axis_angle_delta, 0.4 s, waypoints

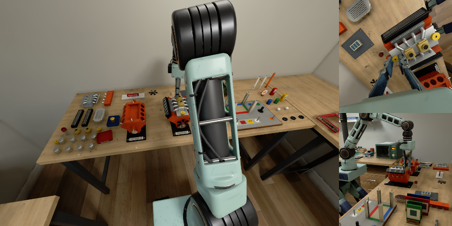R 569 -9 959, -1 0 -100, -96 27 1, 19. Base. Camera 0 123 1392, 70 -11 -71, -15 -99 0

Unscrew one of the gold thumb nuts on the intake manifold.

position: 0.1 0.0 0.0; rotation: 0.01 0.00 1.00 54.2; gripper: 1.2
base: 0.0 0.0 0.0
